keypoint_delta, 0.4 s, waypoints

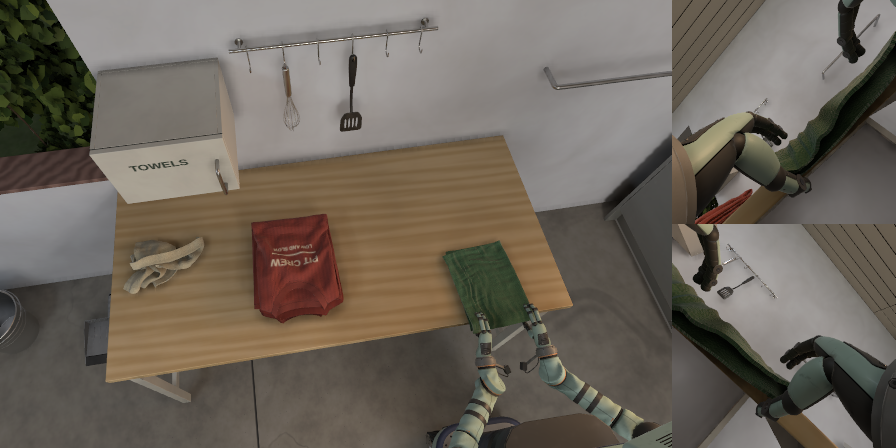R 641 1526 455, -18 48 86, -10 -88 47, 60, tips 13 3 105, 18 76 106, 4 76 106. L 479 1533 429, -9 48 87, 5 88 -48, 60, tips 13 -4 105, 18 -76 105, 3 -76 105. Base. Camera 2335, 0 89 46, 100 0 0

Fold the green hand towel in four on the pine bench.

R500499505497485508500509494t500505499i500495499m500495499 L499497504499484509501510493t500496500i500505500m500506500 B500500500
